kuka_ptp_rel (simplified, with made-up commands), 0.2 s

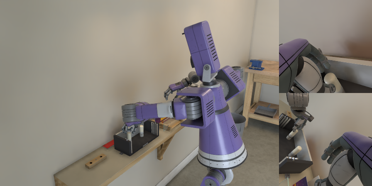R joints 54 88 -49 133 80 -31 -8, 391 -211 263, 36 11 -93, 56 77 31, 44, tips 15 17 124, 24 76 125, 6 76 125, -10 40 66. L joints 90 29 -109 105 32 -93 134, 500 119 108, 25 -1 -97, -70 -69 -17, 34, tips 16 -22 124, 24 -71 125, 6 -71 125, -10 -40 66. Torso joints 528. Base. Camera -498 1185 941, 60 -71 -36, -77 -64 -3

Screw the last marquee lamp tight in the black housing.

R: PTP_REL {A1 0.03, A2 0.01, A3 0.03, A4 0.10, A5 -0.11, A6 -0.04, A7 0.15}
R: GRIP(44.2)
L: PTP_REL {A1 -2.79, A2 -4.22, A3 5.19, A4 -7.30, A5 7.37, A6 -7.14, A7 10.94}
L: GRIP(34.3)
